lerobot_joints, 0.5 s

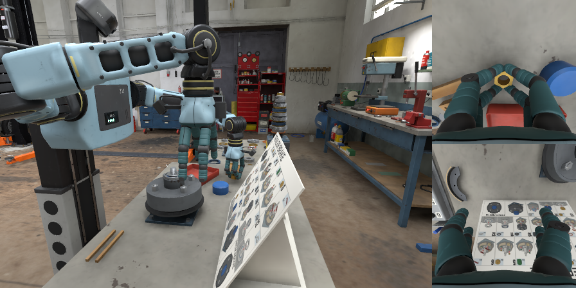R joints 105 61 -90 96 99 -102 -53, 483 -307 1102, 0 0 -100, 0 100 0, 112, tips 19 -66 131, 19 66 131, -19 66 131, -19 -66 131. L joints 77 39 -94 84 82 -77 114, 521 191 874, -1 0 -100, -37 -93 1, 0, tips 19 7 130, 19 -8 131, -19 -10 130, -19 7 131. Torso joints 730. Base. Camera 584 -749 1258, -15 96 -25, 99 15 -1
{"right_j1.pos": 104.7, "right_j2.pos": 60.5, "right_j3.pos": -90.3, "right_j4.pos": 96.2, "right_j5.pos": 98.5, "right_j6.pos": -101.5, "right_j7.pos": -53.4, "right_grip.pos": 100, "right_thumb_x.pos": 18.6, "right_thumb_y.pos": -65.9, "right_thumb_z.pos": 131.1, "right_index_x.pos": 18.6, "right_index_y.pos": 65.7, "right_index_z.pos": 131.2, "right_middle_x.pos": -18.6, "right_middle_y.pos": 65.7, "right_middle_z.pos": 131.2, "right_ring_x.pos": -18.6, "right_ring_y.pos": -65.7, "right_ring_z.pos": 131.2, "left_j1.pos": 77.3, "left_j2.pos": 39.1, "left_j3.pos": -93.7, "left_j4.pos": 84.1, "left_j5.pos": 81.6, "left_j6.pos": -77.5, "left_j7.pos": 114.3, "left_grip.pos": 0, "left_thumb_x.pos": 19.3, "left_thumb_y.pos": 7.1, "left_thumb_z.pos": 130.4, "left_index_x.pos": 18.6, "left_index_y.pos": -7.8, "left_index_z.pos": 131.2, "left_middle_x.pos": -18.6, "left_middle_y.pos": -9.6, "left_middle_z.pos": 130.0, "left_ring_x.pos": -18.6, "left_ring_y.pos": 7.4, "left_ring_z.pos": 130.7, "t1.pos": 729.8, "forward.pos": 0.0, "left.pos": 0.0, "turn_left.pos": 0.0}

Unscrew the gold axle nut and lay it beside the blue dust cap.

{"right_j1.pos": 104.7, "right_j2.pos": 60.4, "right_j3.pos": -90.4, "right_j4.pos": 96.1, "right_j5.pos": 98.5, "right_j6.pos": -101.5, "right_j7.pos": -53.5, "right_grip.pos": 100, "right_thumb_x.pos": 18.6, "right_thumb_y.pos": -65.8, "right_thumb_z.pos": 131.2, "right_index_x.pos": 18.6, "right_index_y.pos": 65.7, "right_index_z.pos": 131.2, "right_middle_x.pos": -18.6, "right_middle_y.pos": 65.7, "right_middle_z.pos": 131.2, "right_ring_x.pos": -18.6, "right_ring_y.pos": -65.7, "right_ring_z.pos": 131.2, "left_j1.pos": 75.3, "left_j2.pos": 38.3, "left_j3.pos": -94.1, "left_j4.pos": 81.9, "left_j5.pos": 80.1, "left_j6.pos": -75.0, "left_j7.pos": 113.3, "left_grip.pos": 0, "left_thumb_x.pos": 17.8, "left_thumb_y.pos": -4.0, "left_thumb_z.pos": 125.2, "left_index_x.pos": 20.6, "left_index_y.pos": 12.3, "left_index_z.pos": 120.1, "left_middle_x.pos": -16.6, "left_middle_y.pos": 5.4, "left_middle_z.pos": 123.0, "left_ring_x.pos": -16.6, "left_ring_y.pos": -10.6, "left_ring_z.pos": 120.8, "t1.pos": 729.7, "forward.pos": 0.1, "left.pos": 0.0, "turn_left.pos": 0.0}
